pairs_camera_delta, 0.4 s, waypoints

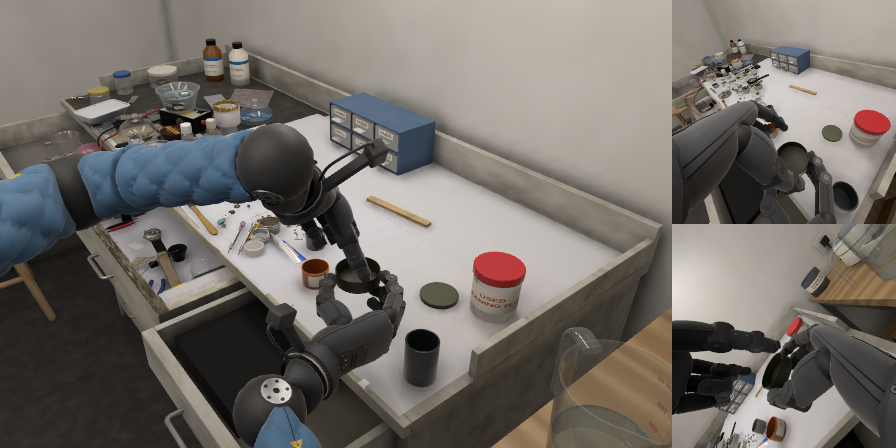R 25 77 741, -8 -52 85, 99 6 13, 47, tips 18 15 123, 27 84 125, 6 73 123, -15 74 121. L 20 32 724, 43 75 51, 21 46 -86, 49, tips 17 -1 124, 28 -91 125, 6 -44 75, -13 -40 66. Camera 567, -1 -85 -52

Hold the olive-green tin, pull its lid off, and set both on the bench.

R: position x=+0 y=+0 z=+0 grip=-15 thumb thumb_x=+2 thumb_y=+17 thumb_z=-2 index index_x=-1 index_y=-16 index_z=-2 middle middle_x=+0 middle_y=+0 middle_z=+0 ring ring_x=+0 ring_y=+0 ring_z=+0 | L: position x=-1 y=+1 z=-1 rotation rx=-0.3 ry=-0.1 rz=+0.2 grip=+1 thumb thumb_x=+0 thumb_y=+0 thumb_z=+0 index index_x=+0 index_y=+0 index_z=+0 middle middle_x=+0 middle_y=+0 middle_z=+0 ring ring_x=+0 ring_y=+0 ring_z=+0
